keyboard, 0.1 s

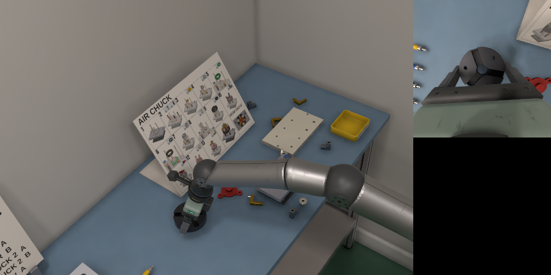R -162 1197 898, -33 94 10, 30 0 95, 99. Base. Camera 1256, -6 70 71, 100 9 0

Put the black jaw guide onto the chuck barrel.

> d15 r14 w8 e2 x11
